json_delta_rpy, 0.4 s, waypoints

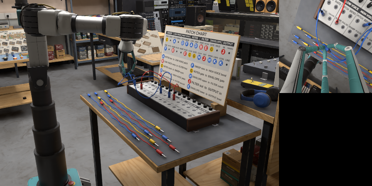R 470 11 180, 0 19 -98, 13 -97 -18, 8, tips 0 -7 198, 12 6 200, -9 2 199. Base. Camera -19 -1448 607, 34 88 -34, 93 -37 -2

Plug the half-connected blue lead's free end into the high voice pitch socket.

{"arm": {"position": {"x": 51.9, "y": -21.3, "z": 51.4}, "rotation": {"roll": -19.9, "pitch": -2.2, "yaw": 2.7}, "grip": 0.00, "thumb": {"thumb_x": 0.0, "thumb_y": 2.7, "thumb_z": -0.7}, "index": {"index_x": -9.7, "index_y": -4.3, "index_z": -3.7}, "middle": {"middle_x": 9.4, "middle_y": -2.4, "middle_z": -3.4}}}
